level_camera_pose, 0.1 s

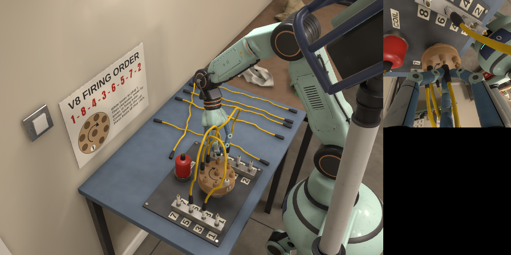R 104 910 854, 16 88 -46, 74 -41 -53, 10, tips 0 -15 145, 10 8 146, -11 3 145. Base. Camera 1904, 1 69 73, 100 -1 0
R526727463516588454574459447010t500500500i500500500m500500500 B500500500

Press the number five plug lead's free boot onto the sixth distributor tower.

R526729463515589456574461446000t500515492i479486485m520491487
